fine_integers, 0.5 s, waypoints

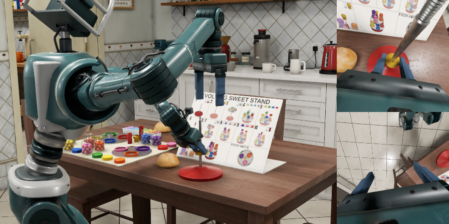R 339 -362 370, -1 0 -100, 0 100 0, 110. L 520 88 97, 65 25 -72, 35 -94 0, 36. Base. Camera -233 -1522 575, 36 92 -18, 93 -37 -2
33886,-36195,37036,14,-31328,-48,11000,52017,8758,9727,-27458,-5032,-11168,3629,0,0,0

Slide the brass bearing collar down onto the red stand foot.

33878,-36175,37065,-11,-31400,-4,11000,51984,8697,4930,-27469,-5023,-11168,2642,11,-13,-1
